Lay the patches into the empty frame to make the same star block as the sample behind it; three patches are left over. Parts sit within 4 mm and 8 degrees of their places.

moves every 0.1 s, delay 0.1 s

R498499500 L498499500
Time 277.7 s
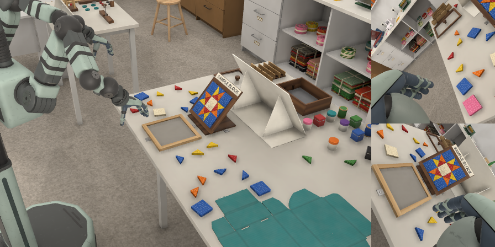C535 R452711554499600500572501570080t513490603i518589604m503590605r489590602e400630572 L409694653501600500429500430080t513510603i518411604m503411605r489410602e326631651

Rm500499500
Ri498500500m500484499r500491501
Ri496500500m500463488r500464495
Ri496500500m501454468r502447472
Rm502466464r502458456
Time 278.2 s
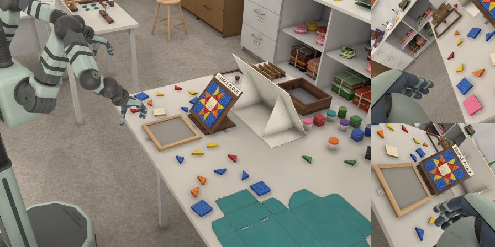C535 R452711554499600500572501570072t513490603i515589604m503560598r489563601e400630572 L409694653500600500429500430080t513510603i518411604m503411605r489410602e326631651

Rm501486474r502483465
Rm501496489r501497483
Rm500499494r500499494
Rr500500495
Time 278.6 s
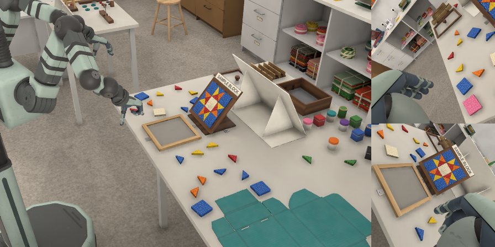C535 R452711554499600500572501570060t513489603i513588604m505537566r492533559e400630572 L409694653500600500429500430080t513510603i518411604m503411605r489410602e326631651

Re497497496
Re490493489
Re485491483
Re483491481
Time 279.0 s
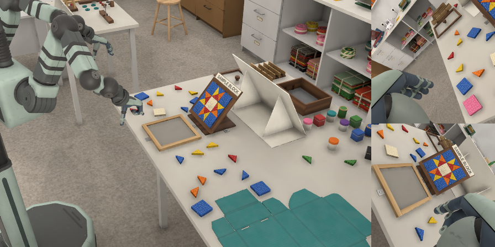C535 R452711555499600500572501570060t513489603i513588604m505536563r492534555e396627568 L409694653500600500429500430080t513510603i518411604m503411605r489410602e326631651

R498500503t500502501i499497501e484492484 L496500502
R496504512t500506501i499494501e489495494 L488503510
R494509524t500509501i500491501e495498509 L479506520500499500500
R492513537499499499500t500511501i500490500 L469509530500498500500
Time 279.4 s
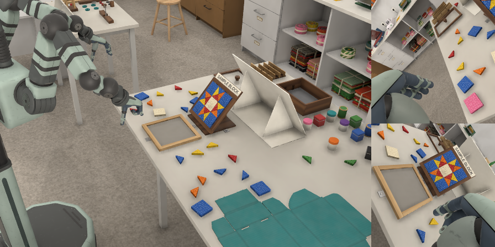C535 R451714559499600500572500570052t513494604i513581606m505536563r492534555e391625566 L405695657500600500429501430080t513510603i518411604m503411605r489410602e323630655

R491517544499498500500t500509501i500490500 L463510536
R490519547500498500500t500506499i500490500 L460511538500498500500
R490520547t500505499i500490500 L459511537500498500500
R489520547501498500500t500507499i500496500 L459511536500497500500
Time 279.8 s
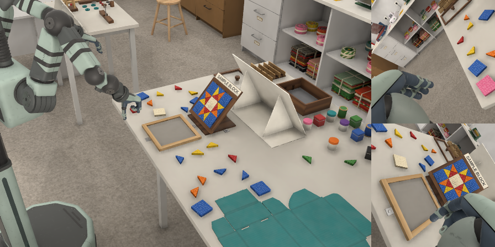C535 R449721577499600499570501571036t513504605i513569606m505536563r492534555e391626575 L391699671501600500431500428080t513510603i518411604m503411605r489410602e313629665

R489520547t500509500i500496500 L459511537500497500500
R490520548500498500500t500499500i500497500 L459512538500497500500e464512529
R490520549500498499500t500508499i501487498m500500498r500500499 L459512538e463515528
R490519549501498499500t500501500i500499500m501500500r500500501 L460512538500498501500e462517524
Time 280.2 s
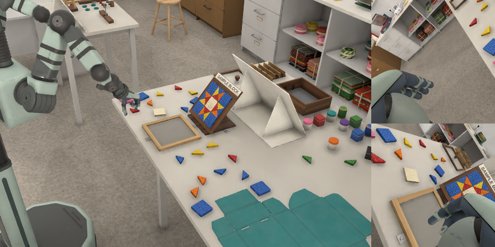C535 R445729597499600499568501573028t513510605i513564606m505536563r492534555e390631590 L374705687501600500434501425080t513510603i518411604m503411605r489410602e297632677

R490519548501498500500t500504500r500500501e492512525 L459511538500497501500e462519521
R490520547500498500500m500500501e495506512 L459511537500497500500e460522520
R490519546500498500500e498504507 L460511536501497500500e460530523
R490519547501498499500e502506507 L460511536501497500500e461536522
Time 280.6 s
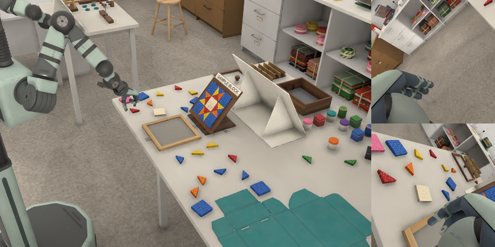C535 R441739620499600499566501575023t513514605i513563606m505536563r491534556e387636602 L355710705501600500437500422080t513510603i518411604m503411605r489410602e275644689

R491520548501498499500e507508507 L460512538500497501500e462537516
R492520548500498500500e511510506 L461511538500497501500
R492519545500498500500e514512506 L461511536
R492516540e514512507 L462510535501498500500
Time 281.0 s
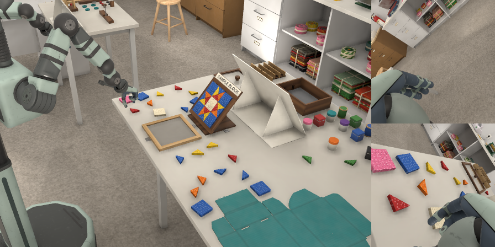C535 R438748641500600499564501577023t513514605i513564606m505536563r491534556e391640604 L338716722500600499440500420080t513510603i518411604m503411605r489410602e258660694

R493513533501499500500e511513510 L464510532501498500500
R495510525e509512508 L470509527
R497507517e509509504 L478506520500499501500e490526503
R499503507e506505501 L489502510
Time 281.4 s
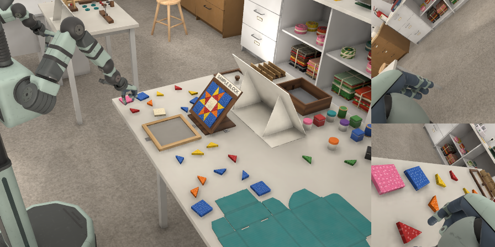C535 R435752652500600500563501578023t513514605i513564606m505536563r491534556e394644607 L326720734501600500441500419080t513510603i518411604m503411605r489410602e250672695

R500501501 L497500501
hold
hold
hold
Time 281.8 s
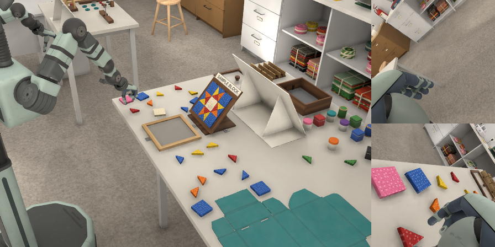C535 R435753654500600500563500578023t513514605i513564606m505536563r491534556e395645607 L324720735500600500442500419080t513510603i518411604m503411605r489410602e249676695

hold
R500499498 L500498498
R500499497
hold
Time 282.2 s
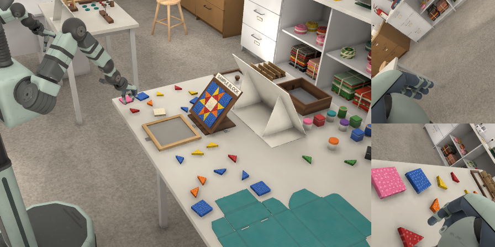C535 R435753654500600500563501578023t513514605i513564606m505536563r491534556e395645607 L324720735500600500442500419080t513510603i518411604m503411605r489410602e249676695

R500499498
hold
hold
R502505500
R504513501
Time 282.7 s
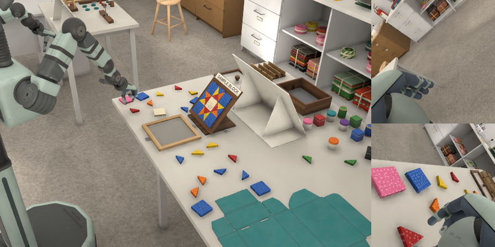C535 R435753653500600500563500578023t513514605i513564606m505536563r491534556e395645607 L324720735500600500442500419080t513510603i518411604m503411605r489410602e249676695

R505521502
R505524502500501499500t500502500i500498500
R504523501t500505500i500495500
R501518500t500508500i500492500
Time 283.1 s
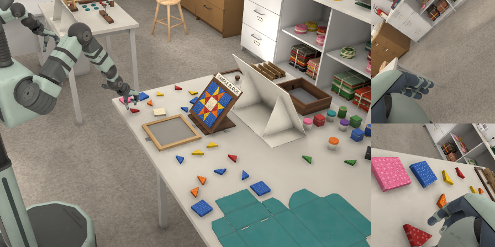C535 R438763655500600499564500577020t513516605i513562606m505536563r491534556e399653611 L325720735500600500442500419080t513510603i518411604m503411605r489410602e249676695

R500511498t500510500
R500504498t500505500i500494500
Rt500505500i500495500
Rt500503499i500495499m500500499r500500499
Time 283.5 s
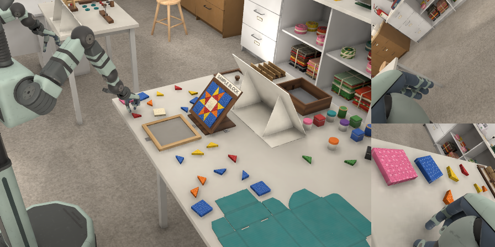C535 R438766655501600499564500577008t513524605i513554606m505536563r491534556e401655613 L324720735500600500442500419080t513510603i518411604m503411605r489410602e249676695

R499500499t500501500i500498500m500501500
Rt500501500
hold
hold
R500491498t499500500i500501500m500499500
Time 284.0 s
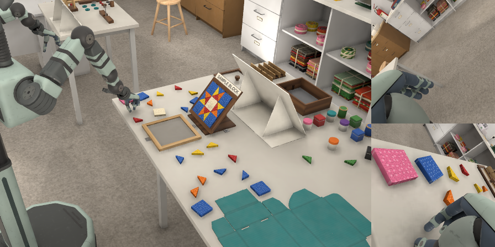C535 R437766655501600499564500577005t513527605i513552606m505537563r492534555e400655613 L324720735500600500442500419080t513510603i518411604m503411605r489410602e249676695

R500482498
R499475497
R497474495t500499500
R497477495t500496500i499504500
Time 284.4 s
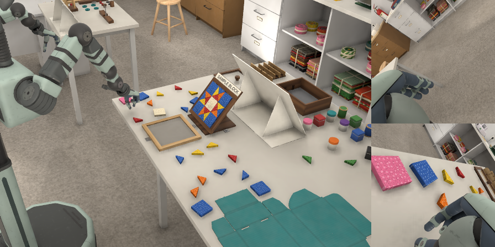C535 R437759654501600499564500577005t513527605i513552606m505536563r492534555e397648609 L324720735500600500442500419080t513510603i518411604m503411605r489410602e249676695

R497483496500499501500t500492500i499507500
R499490497t500490500i500510500r500500501
Rt500492500
hold
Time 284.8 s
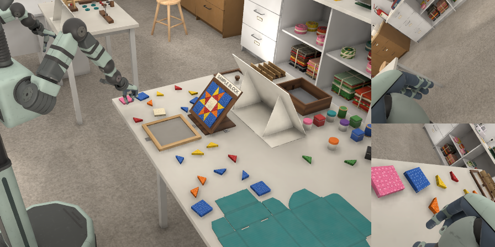C535 R436753653500600500563500578015t512520605i513559606m505536563r492534555e396645606 L324720735500600500442500419080t513510603i518411604m503411605r489410602e249676695

hold
hold
R503499486500501500500
R507499473500502500500
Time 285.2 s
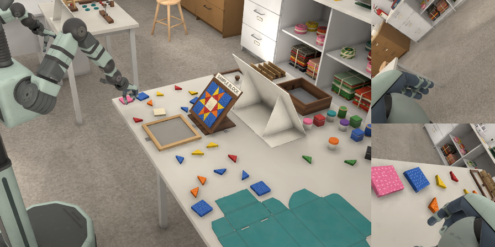C535 R436753653500600499563501578022t512515605i513563606m505536563r491534556e396645606 L324720735500600500442500419080t513510603i518411604m503411605r489410602e249676695

R511500463500503500500
R513500460500503500500
R511500466501502500500
R507500474
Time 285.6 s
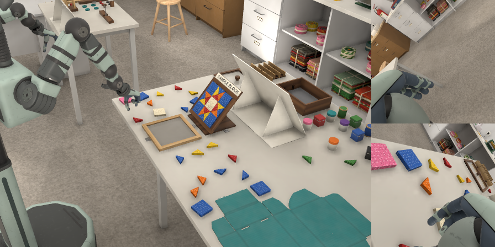C535 R441753638500600499566501575022t512515605i513563606m505536563r491534556e400642600 L324720735500600500442500419080t513510603i518411604m503411605r489410602e249676695

R504500485500501500500
hold
R500499499
hold
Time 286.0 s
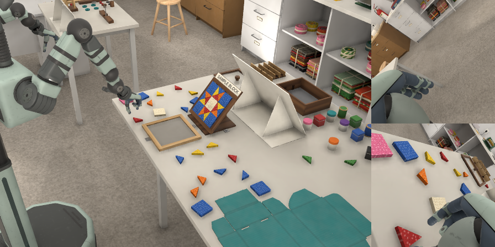C535 R442753633499600500567500574022t512515605i513563606m505536563r491534556e403641596 L324720735500600500442500419080t513510603i518411604m503411605r489410602e249676695

R500501499
R501508500
R503516501500501500500
R503522502
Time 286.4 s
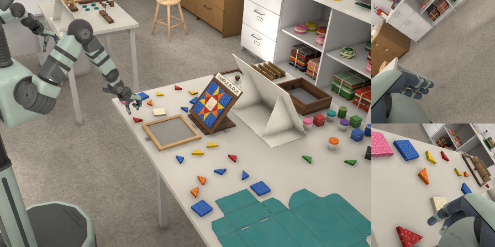C535 R443756633500600500567501574022t512515605i513563606m505536563r491534556e405644598 L324720735500600500442500419080t513510603i518411604m503411605r489410602e249676695

R502524502t500504500i499496500
R501521500t500507500i499493500
R500516499i500493500
R500509499t500505500i500492500
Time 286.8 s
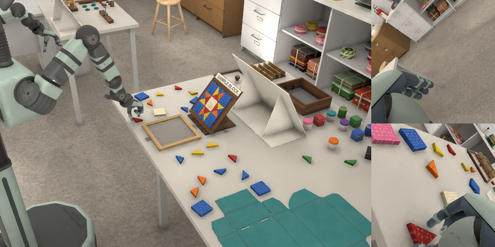C535 R443764634500600499567501574015t512520605i512559606m505536562r491534556e409650601 L324720735500600500442500419080t513510603i518411604m503411605r489410602e249676695

R500504498t500505500
Rt500504500i500496499
Ri501496498r500500499
Rt500503499i501493498m500500498r500500498
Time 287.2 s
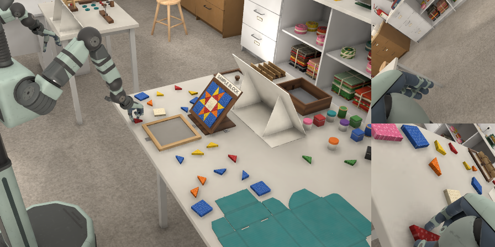C535 R443766634500600499567501574008t513524605i513552605m505536562r491534556e410652602 L324720735500600500442500419080t513510603i518411604m503411605r489410602e249676695

Rt500504499m500500497r500500497
R500498499
R499488499i501496499m500500498r500500498
R499476499t501505498m500500498r500501498
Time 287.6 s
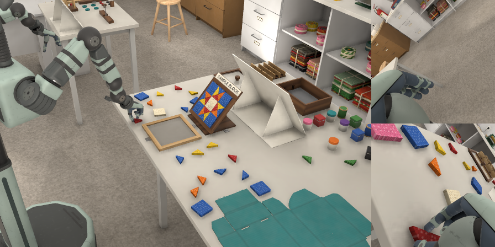C535 R443766634500600499567501574007t512523605i513551605m505536560r492534553e410652602 L324720735500600500442500419080t513510603i518411604m503411605r489410602e249676695

R499469498500501499500
R500470498
R500481498500500500500
R501493499
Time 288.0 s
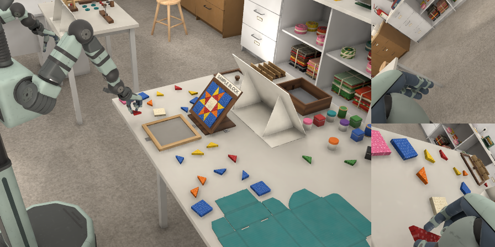C535 R443753634500600500568500573007t513524604i514551605m505536558r491535551e403642597 L324720735500600500442500419080t513510603i518411604m503411605r489410602e249676695

hold
hold
hold
hold
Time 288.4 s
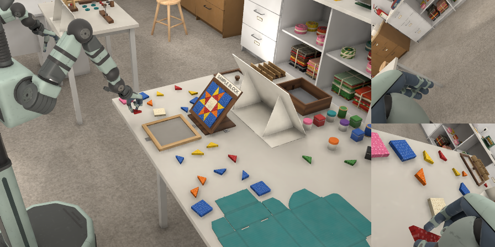C535 R444753634500600500568500573007t513524604i514551605m505536558r491535551e403642597 L325720735500600500442500419080t513510603i518411604m503411605r489410602e249676695

B502498498
B506490493
B513479485
B519468478
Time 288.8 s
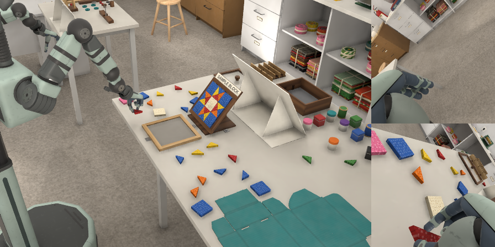C535 R446753632501600499569500572007t513524604i514551605m505536558r491535551e405642596 L328720735501600499441500420080t513510603i518411604m503411605r489410602e252676695

B525459471
B529451466
B531446462
Rt501505499m500501499r500500499 B532444461
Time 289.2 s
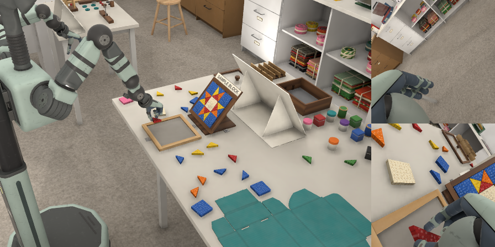C535 R475754611500600500576500565007t513524604i514551605m505536558r491535551e431642578 L369720725500600500432499426080t513510603i518411604m503411605r489410602e289675694

B532445461
Rm500500499 B531447463
Ri500495499m500500499 B528452466
Rt501506499 L498499499 B524460471
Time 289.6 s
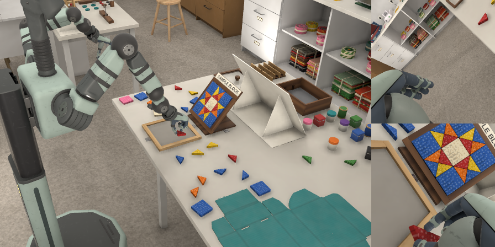C535 R499753589500600500582500557007t513524604i514551605m505537557r491535550e449642563 L404720713500600500426500433080t513510603i518411604m503411605r489410602e318676691

B519469477
B513479485
Rr500500499 B506490493
hold
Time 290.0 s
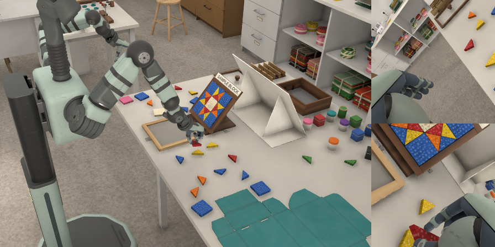C535 R513754573500600500585500552007t514524604i513551606m505537556r491535550e462642550 L426719703499600500422500438080t513510603i518411604m503411605r489410602e341676686

hold
hold
hold
hold
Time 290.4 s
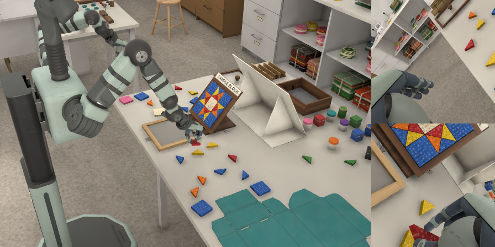C535 R512753574500600499585500552007t514524604i513551606m505537556r492535549e463642549 L424720704500600500422500438080t513510603i518411604m503411605r489410602e342676686

hold
hold
hold
hold
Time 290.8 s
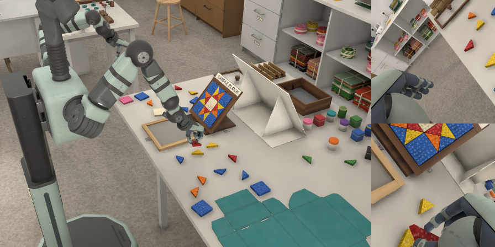C535 R512753574500600500585500552007t514524604i513551606m505537556r492535549e463642549 L425720703500600500422500438080t513510603i518411604m503411605r489410602e342676686

hold
Re503501495
Re510500480
Re515502467
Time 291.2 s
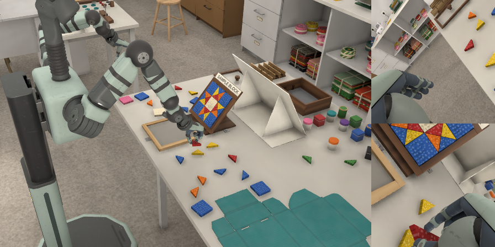C535 R512753574500600499585500552007t514524604i513551606m505537556r492535549e463642548 L425720704500600500422500438080t513510603i518411604m503411605r489410602e342676686

Rt499505499i501494498m500500499e517505462
R500499498e517508462
R500498499e516511464
Re516515465
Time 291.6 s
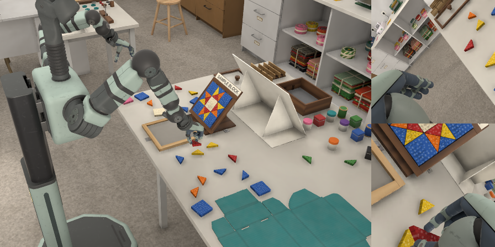C535 R512753574500600500585500552007t513524604i513550605m505537556r492535549e470644533 L425720703500600500422500438080t513510603i518411604m503411605r489410602e342676686

R500499499e515518467
Re514520469
R500499499e514523471
R500499499500500499500e513525473
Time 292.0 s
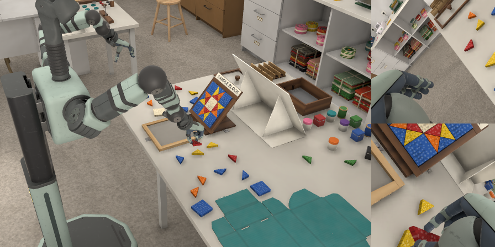C535 R512753574499600500585501552007t512524604i513550605m505537556r492535549e477653515 L425720703500600500422500438080t513510603i518411604m503411605r489410602e342676686

R495499503500502499500e510520488
R486500511500504500500e505505511
R477500521500508500500
R468501530500512500500
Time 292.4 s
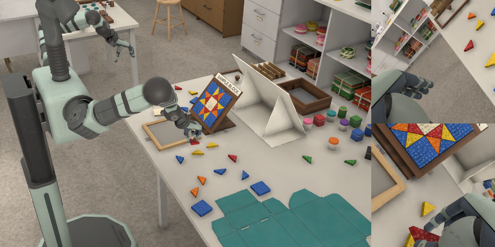C535 R509753577500600500588500548007t512524604i513550605m505537556r492535549e480657514 L425719703500600500422500438080t513510603i518411604m503411605r489410602e342676686

R463501535500515500500t501506499
R462501536500517500500
R461501535501519501500
R461501535501519501500
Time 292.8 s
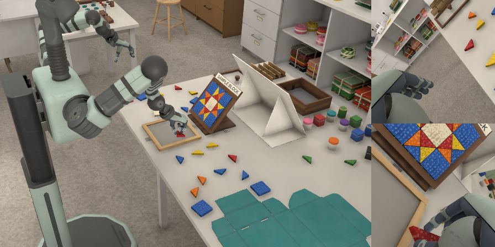C535 R494754592500600499596500528007t513524605i513550605m505537556r492535549e476653542 L425720704500600500422500438080t513510603i518411604m503411605r489410602e342676686

R463502532500517500500
R467503529500514500500t501505499i500496499e475511545
R476506521500509500500i500497499m500500501
R488513510500504500500t501504499r500500501
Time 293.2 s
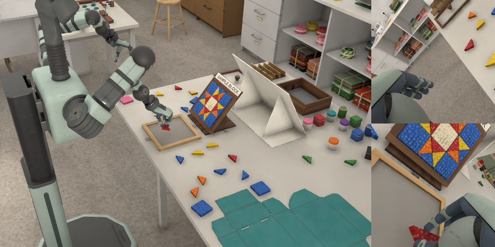C535 R479755607500600499600500504007t513524605i513551605m505537556r492535549e462656569 L425720704500600500422500438080t513510603i518411604m503411605r489410602e342676686

R497513502501502500500
R500507499
Rt500506499i500495499
R499499499i501495499
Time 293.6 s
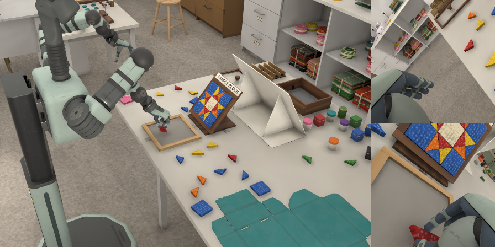C535 R478759608500600500600500502007t513524605i513551605m505537557r492535550e462659571 L425720703500600500422500438080t513510603i518411604m503411605r489410602e342676686

Rt500506498i501494498
R500501500500498501500t500505499i501495499
R500504501500496502500t500503499i500496499
R500505501500496501500t500505499m500500501
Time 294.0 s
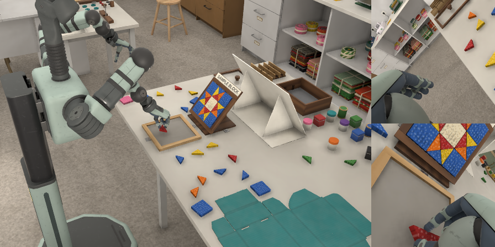C535 R478759608499600499600501504007t513524604i513551606m505537557r491535550e462659571 L425720704500600500422500438080t513510603i518411604m503411605r489410602e342676686

R500504500t500503499r500500501
hold
R499501499t500502499i500497499m500500502r500500502
R499502499
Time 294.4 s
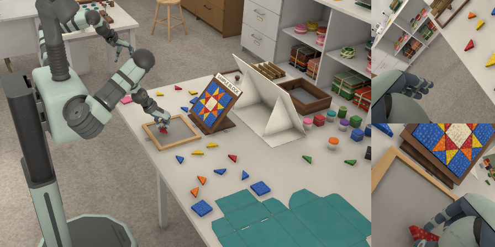C535 R478761609499600499600501507007t513524604i513551606m505537557r491535551e463660571 L425720704500600500422500438080t513510603i518411604m503411605r489410602e342676686

R500505499t501505499i501495499
R500506499t500503500i500498500m500500499
R500505498t500500501i500501500r500500499
R499504498t500499500
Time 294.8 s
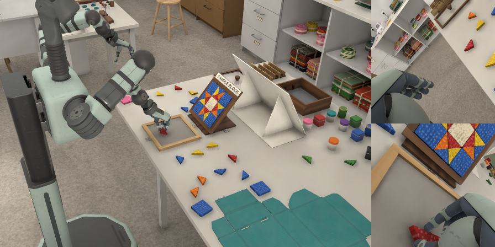C535 R478763609499600499600501507008t513524605i513551606m506537558r491535552e463662572 L425720704500600500422500438080t513510603i518411604m503411605r489410602e342676686

hold
R499501499t500499500i500501500
Rt500498500i500502500
Rt500495500i499505500
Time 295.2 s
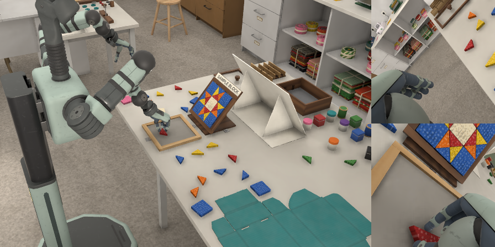C535 R478764609499600499600501507010t513522605i513552606m506537558r491535551e463663573 L425720704500600500422500438080t513510603i518411604m503411605r489410602e342676686

Rt500492500i500510500m500500502r500499502
Rm500499503r500499503
Rt500497500
Rt500500499m500500502r500500502
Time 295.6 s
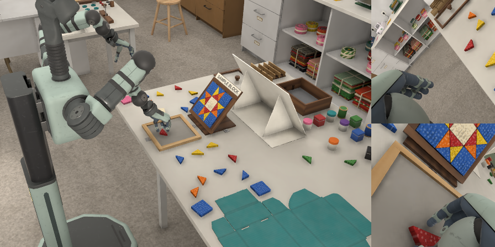C535 R478764609499600499600501507021t513515605i513562606m506536560r492534554e463663573 L425720704500600500422500438080t513510603i518411604m503411605r489410602e342676686

R500493498t500501500m500500502
R500481498
R504475488500503500500
R510478470500506500500
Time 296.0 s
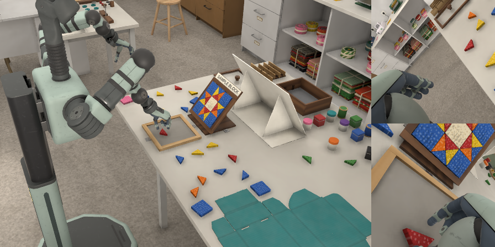C535 R478759608499600499600501506021t513516605i513563606m506536562r492534555e463660571 L425720704500600500422500438080t513510603i518411604m503411605r489410602e342676686

R515486455500508500500t500499500i500501500
R518494448500510500500e518492468
R519498446500512500500e519496468
R519499446500512500500
